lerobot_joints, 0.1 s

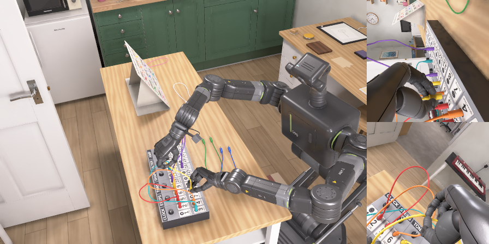R joints 118 19 -91 62 78 -75 45, 694 -110 223, 0 0 -100, 100 -1 0, 0, tips 18 39 107, 19 52 108, 7 45 62, -10 43 56, -22 42 51. L joints 105 26 -101 89 98 -18 -62, 625 -57 108, 72 -28 -63, 28 96 -11, 4, tips 16 -36 124, 24 -55 125, 6 -55 125, -10 -43 56, -22 -42 51. Torso joints 177. Base. Camera 1051 780 1213, -34 -70 -63, -87 49 -6
{"right_j1.pos": 118.4, "right_j2.pos": 19.3, "right_j3.pos": -91.4, "right_j4.pos": 61.6, "right_j5.pos": 77.6, "right_j6.pos": -75.2, "right_j7.pos": 44.8, "right_grip.pos": 0, "right_thumb_x.pos": 17.9, "right_thumb_y.pos": 39.5, "right_thumb_z.pos": 106.6, "right_index_x.pos": 19.3, "right_index_y.pos": 51.6, "right_index_z.pos": 107.6, "right_middle_x.pos": 6.5, "right_middle_y.pos": 45.3, "right_middle_z.pos": 62.5, "right_ring_x.pos": -10.2, "right_ring_y.pos": 42.9, "right_ring_z.pos": 55.9, "right_little_x.pos": -22.2, "right_little_y.pos": 42.1, "right_little_z.pos": 51.0, "left_j1.pos": 105.3, "left_j2.pos": 26.2, "left_j3.pos": -100.7, "left_j4.pos": 88.8, "left_j5.pos": 98.0, "left_j6.pos": -18.0, "left_j7.pos": -62.0, "left_grip.pos": 4, "left_thumb_x.pos": 15.6, "left_thumb_y.pos": -35.8, "left_thumb_z.pos": 124.2, "left_index_x.pos": 23.9, "left_index_y.pos": -54.8, "left_index_z.pos": 124.9, "left_middle_x.pos": 6.1, "left_middle_y.pos": -54.6, "left_middle_z.pos": 125.1, "left_ring_x.pos": -10.2, "left_ring_y.pos": -43.4, "left_ring_z.pos": 55.8, "left_little_x.pos": -21.8, "left_little_y.pos": -41.5, "left_little_z.pos": 50.9, "t1.pos": 176.5, "forward.pos": 0.0, "left.pos": 0.0, "turn_left.pos": 0.0}

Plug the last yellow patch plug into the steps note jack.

{"right_j1.pos": 118.1, "right_j2.pos": 19.6, "right_j3.pos": -91.5, "right_j4.pos": 62.2, "right_j5.pos": 77.3, "right_j6.pos": -75.1, "right_j7.pos": 45.3, "right_grip.pos": 0, "right_thumb_x.pos": 20.6, "right_thumb_y.pos": 60.0, "right_thumb_z.pos": 91.6, "right_index_x.pos": 23.0, "right_index_y.pos": 32.9, "right_index_z.pos": 93.1, "right_middle_x.pos": 6.5, "right_middle_y.pos": 44.6, "right_middle_z.pos": 63.2, "right_ring_x.pos": -10.7, "right_ring_y.pos": 42.3, "right_ring_z.pos": 55.8, "right_little_x.pos": -21.7, "right_little_y.pos": 41.7, "right_little_z.pos": 50.8, "left_j1.pos": 105.2, "left_j2.pos": 26.3, "left_j3.pos": -100.9, "left_j4.pos": 88.9, "left_j5.pos": 97.7, "left_j6.pos": -17.8, "left_j7.pos": -61.8, "left_grip.pos": 0, "left_thumb_x.pos": 16.5, "left_thumb_y.pos": -48.6, "left_thumb_z.pos": 120.2, "left_index_x.pos": 22.5, "left_index_y.pos": -49.2, "left_index_z.pos": 122.9, "left_middle_x.pos": 5.7, "left_middle_y.pos": -47.8, "left_middle_z.pos": 122.0, "left_ring_x.pos": -10.3, "left_ring_y.pos": -43.7, "left_ring_z.pos": 55.6, "left_little_x.pos": -21.1, "left_little_y.pos": -40.7, "left_little_z.pos": 51.8, "t1.pos": 176.5, "forward.pos": 0.0, "left.pos": 0.0, "turn_left.pos": 0.0}
